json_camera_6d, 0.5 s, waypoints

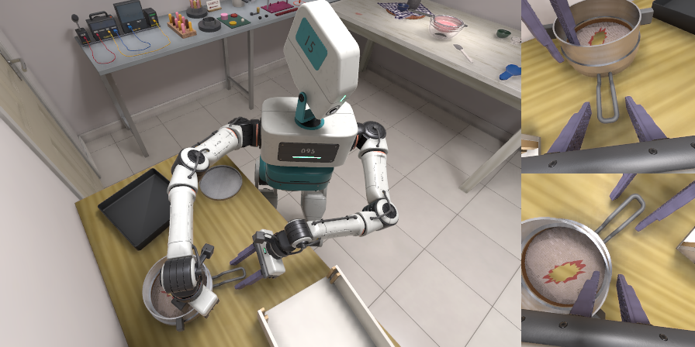R -166 361 719, -2 62 78, 83 45 -34, 32. L -73 314 814, -67 59 45, -27 -76 60, 64. Base. Camera 1708, 2 -62 -78
{"right": {"position": [-0.166, 0.361, 0.719], "rotation": [0.564, -0.640, 0.522, 0.825, 0.454, -0.336], "gripper": 0.032}, "left": {"position": [-0.073, 0.314, 0.814], "rotation": [-0.689, -0.278, -0.669, -0.272, -0.756, 0.595], "gripper": 0.064}, "base": [0.000, 0.000, 0.000]}

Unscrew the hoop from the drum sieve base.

{"right": {"position": [-0.166, 0.361, 0.718], "rotation": [0.559, -0.642, 0.525, 0.829, 0.449, -0.334], "gripper": 0.000}, "left": {"position": [-0.073, 0.314, 0.814], "rotation": [-0.689, -0.278, -0.669, -0.272, -0.756, 0.595], "gripper": 0.026}, "base": [-0.001, 0.000, 0.000]}
